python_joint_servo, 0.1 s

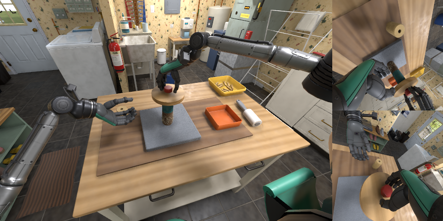R joints 102 56 -97 92 104 -56 -14, 545 -195 253, -1 -1 -100, 68 73 -2, 47, tips 15 16 125, 21 77 125, 4 78 126, -12 78 122, -27 80 109. L joints 35 23 -30 99 71 -71 135, 519 -25 222, 20 -98 3, -12 0 99, 42, tips 15 -18 124, 21 -75 125, 4 -76 126, -12 -76 122, -27 -78 109. Torso joints 350. Base. Head -19 40. Camera 95 -28 554, 70 -25 -67, -32 -95 1
right.servo_j([1.785, 0.980, -1.702, 1.610, 1.816, -0.972, -0.243])
right.gripper.move(0.047)
right.move_thumb(0.015, 0.016, 0.125)
right.move_index(0.021, 0.077, 0.125)
right.move_middle(0.004, 0.078, 0.126)
right.move_ring(-0.012, 0.078, 0.122)
right.move_little(-0.027, 0.080, 0.109)
left.servo_j([0.619, 0.408, -0.521, 1.730, 1.247, -1.242, 2.355])
left.gripper.move(0.042)
left.move_thumb(0.015, -0.018, 0.124)
left.move_index(0.021, -0.075, 0.125)
left.move_middle(0.004, -0.076, 0.126)
left.move_ring(-0.012, -0.076, 0.122)
left.move_little(-0.027, -0.078, 0.109)
torso.move(0.350)
base.move(0.000, 0.000, 0.000)
head.move(-0.329, 0.698)

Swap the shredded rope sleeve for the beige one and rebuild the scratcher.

right.servo_j([1.879, 0.998, -1.802, 1.764, 1.490, -0.945, 0.381])
right.move_thumb(0.015, 0.015, 0.125)
right.move_little(-0.027, 0.081, 0.110)
left.servo_j([0.621, 0.407, -0.520, 1.732, 1.246, -1.244, 2.357])
left.move_index(0.021, -0.074, 0.125)
left.move_middle(0.004, -0.075, 0.126)
head.move(-0.328, 0.698)
